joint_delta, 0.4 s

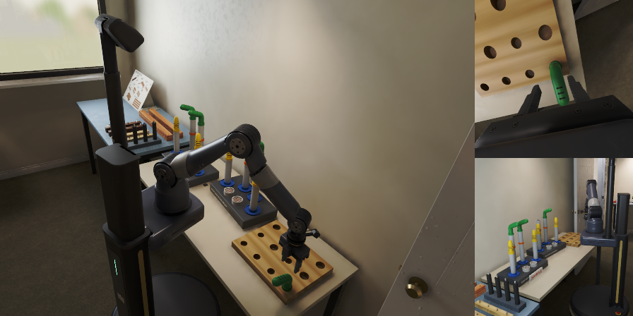R joints 76 59 71 3 49 -64, 195 -520 172, 5 0 -100, -25 -97 -1, 56. Torso joints 585. Base. Camera -616 -822 1085, 70 52 -49, 63 -77 8

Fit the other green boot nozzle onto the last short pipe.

R501519497499480499500 B500500500
